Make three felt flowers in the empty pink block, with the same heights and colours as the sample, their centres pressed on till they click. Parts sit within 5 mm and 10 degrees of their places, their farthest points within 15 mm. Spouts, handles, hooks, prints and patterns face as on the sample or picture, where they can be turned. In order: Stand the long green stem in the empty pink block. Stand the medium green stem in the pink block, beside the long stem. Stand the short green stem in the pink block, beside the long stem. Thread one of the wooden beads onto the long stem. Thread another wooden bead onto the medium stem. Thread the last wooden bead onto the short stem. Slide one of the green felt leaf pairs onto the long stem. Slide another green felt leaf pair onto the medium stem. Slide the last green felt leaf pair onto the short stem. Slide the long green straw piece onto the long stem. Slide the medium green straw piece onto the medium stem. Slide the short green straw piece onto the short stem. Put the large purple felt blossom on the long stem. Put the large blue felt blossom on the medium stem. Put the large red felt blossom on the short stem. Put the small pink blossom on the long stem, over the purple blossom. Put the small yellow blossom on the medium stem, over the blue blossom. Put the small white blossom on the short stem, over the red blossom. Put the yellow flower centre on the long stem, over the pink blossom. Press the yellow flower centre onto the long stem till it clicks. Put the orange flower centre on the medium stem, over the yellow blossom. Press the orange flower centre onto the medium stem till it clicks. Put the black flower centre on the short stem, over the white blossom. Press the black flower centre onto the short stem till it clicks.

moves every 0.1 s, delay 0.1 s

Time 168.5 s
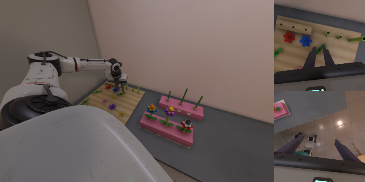C540 R596557227500600500562500422128e592495153 L468628404502596528600500493027e414541336 E551540

L500511500
L500506500
L500503500500500500496
L500501500500500500497
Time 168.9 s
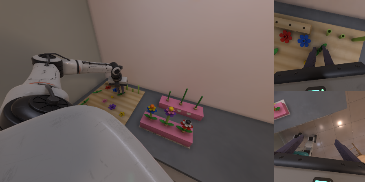C540 R596556227500600500562500422128e592495153 L468634404502596527600500493024e415543337 E551540

hold
L500499500500500500497
hold
L500500500500500500497
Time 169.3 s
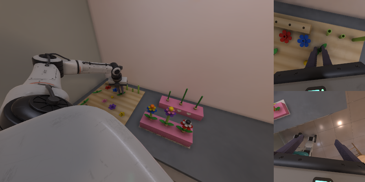C540 R596557227500600500562500422128e592495153 L468634404502596527600500493018e415543337 E551540

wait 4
L500501500
hold
hold
L500494500
L503486499500501500500
L512477496500503500500
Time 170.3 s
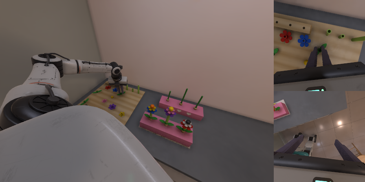C540 R596557227500600500562500422128e592495152 L468632404502596527600500493016e415543337 E551540

L524471491500505500500
L534469488500507500500
L542469485500509500500
L545470484500511500500
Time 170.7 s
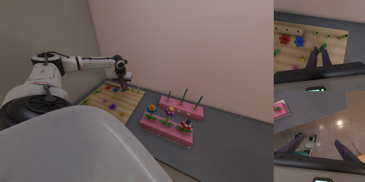C540 R596556227500600500562500422128e592495153 L479620400505596527599500484016e416542338 E551540

L546472483500512500500e520505512
L547474483500513500500
L548474483500514500500
L548476482500515500500
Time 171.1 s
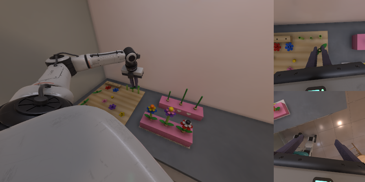C540 R596557227500600500562500422128e592495153 L500608393509596526594500466016e424545342 E551540

L548476483500515500500
L548476483500515500500
L549477483500516500500
L549478482500516500500
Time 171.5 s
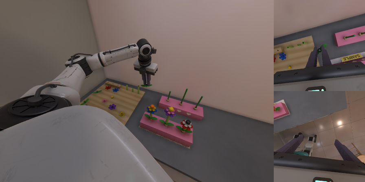C540 R596557227500600500562500422128e592495153 L521597385515596523584500445016e438548347 E551540

L549479482500515500500
L549479482500514500500e543494504
L550480482500514500500e545490502
L550481482500513500500
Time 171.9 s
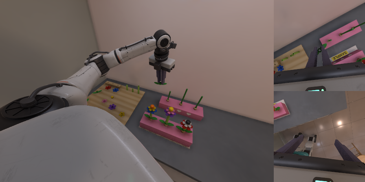C540 R596557227500600500562500422128e592495153 L542588377519596519569501428016e457548350 E551540

L550482482500512499500
L550484482500511499500
L548488482500510500500
L543493484501508500500
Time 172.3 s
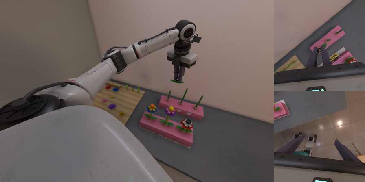C540 R596556227500600500562500422128e591494153 L564579369522596515555500417016e477542348 E551540

L535497488501506499500
L523502492500504499500
L512506496500502499500
L505505499
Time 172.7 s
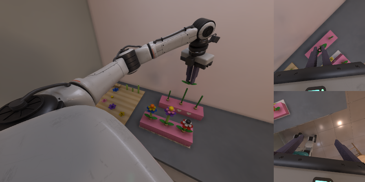C540 R596556227500600500562500422128e591494153 L577579364523596513548500412016e491540343 E551540

L501502500
hold
hold
L500507500
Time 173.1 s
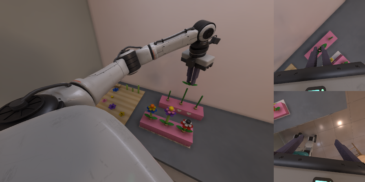C540 R596556227500600500562500422128e591494153 L578580364524596513548500412016e492541343 E551540

L499514500500500499500
L499516500
L499514501
L500511500
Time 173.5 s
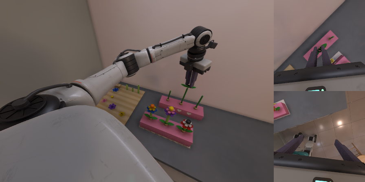C540 R596556227500600500562500422128e592494153 L577585364525596513548500412016e490543344 E551540

L500511500
L500516500
L500523500e498509500
L501530500e496511500
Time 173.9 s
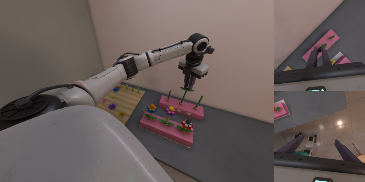C540 R596556227500600500562500422128e591495153 L577592364525596513548500412016e489547344 E551540

L500536500e496514500
L500539500
L500536500
L500532500
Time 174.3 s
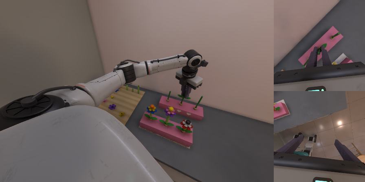C540 R596557227500600500562500422128e592495153 L578608364525596513548500412016e488553343 E551540

L500526500
L501518500
L501511500
L500505500
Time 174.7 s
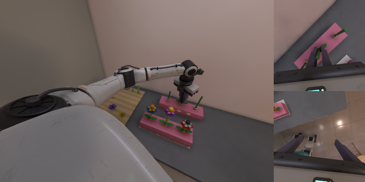C540 R596557227500600500562500422128e592495153 L578618364525596513548500412016e487559342 E551540

hold
L500500500
hold
L500500500500500500510
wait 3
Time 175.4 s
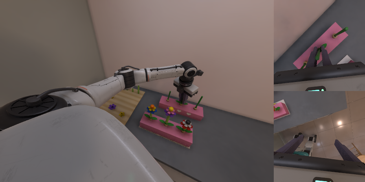C540 R596557227500600500562500422128e592495153 L578619364525596513548500412016e487559342 E551540

hold
hold
L499499500
L495494498
L490489495
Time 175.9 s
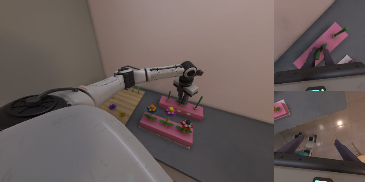C540 R596557227500600500562500422128e592495153 L577619364525596513548500412026e487559342 E551540

L484481491
L478476489500499500500
L468472494500496500500
L459471500499493500500e465487511
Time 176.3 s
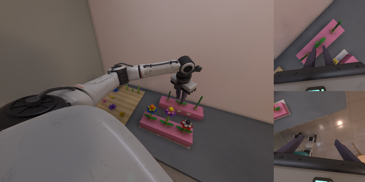C540 R596557227500600500562500422128e592495153 L569610360525596514549500413026e480558345 E551540

L453474507499491500500
L449479512500490500500
L447485516500488501500
L447490518499487501500
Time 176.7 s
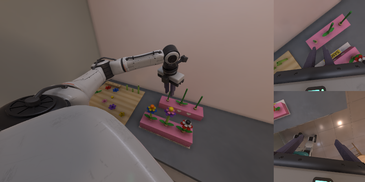C540 R596557227500600500562500422128e592495153 L549599364524595518561500421026e462553349 E551540

L446495519499487500500
L446498520500487500500
L446500520500486500500
L447501520500485500500
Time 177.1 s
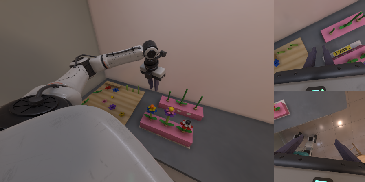C540 R596557227500600500562500422128e592495153 L525597372520595522575500434026e442550348 E551540

L447503520501484500500
L446506520501484500500
L447507520500484500500
L447508519500484500500
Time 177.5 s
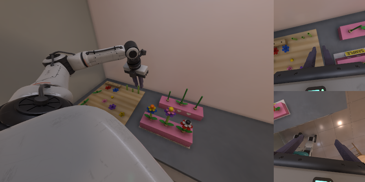C540 R596557227500600500562500422128e592495153 L502599381515595527589500454026e423544342 E551540

L447509519501484501500
L446510519501484501500
L447511519500484500500e477486481
L447512519501484500500
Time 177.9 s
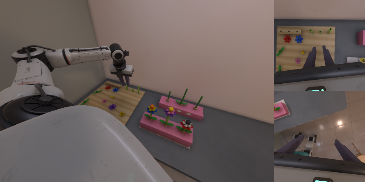C540 R596557227500600500562500422128e592495153 L478603390507595531597500477026e409536333 E551540

L448512519501484500500
L447513518501485500500
L447514518501486500500
L448515517500487501500
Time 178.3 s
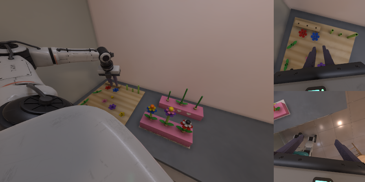C540 R596557227500600500562500422128e592495153 L455608398501594533600499500026e402531326 E551540

L448515517500487501500
L448516517501488500500
L449517516501489500500
L452517516501490501500e499505500
